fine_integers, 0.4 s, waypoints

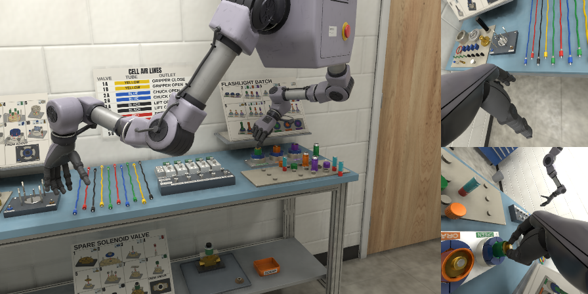R 400 -389 953, 39 20 -90, -20 97 13, 3, tips 15 33 124, 21 57 126, 5 44 67, -12 41 60, -27 39 54. L 492 451 1021, -37 -5 -93, -93 -7 37, 96, tips 15 12 123, 26 -105 124, 5 -106 125, -16 -106 122, -40 -102 103. Base. Camera -441 945 1402, 60 -75 -28, -79 -61 -3
40002,-38950,95264,-2324,26976,2363,293,1485,3276,12441,2131,5711,12568,500,4427,6721,-1151,4090,5984,-2741,3886,5394,49163,45104,102142,20829,-19173,-3489,9600,1502,1198,12309,2592,-10543,12443,500,-10620,12530,-1612,-10634,12168,-3972,-10203,10318,0,0,0

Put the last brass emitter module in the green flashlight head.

40003,-38936,94800,-2319,26983,2359,0,1554,3522,12331,2132,5424,12469,500,4432,6702,-1169,4137,5956,-2765,3879,5354,49164,45099,102142,20829,-19173,-3488,9600,1501,1198,12309,2592,-10543,12443,500,-10620,12530,-1612,-10634,12168,-3972,-10203,10318,-4,11,1
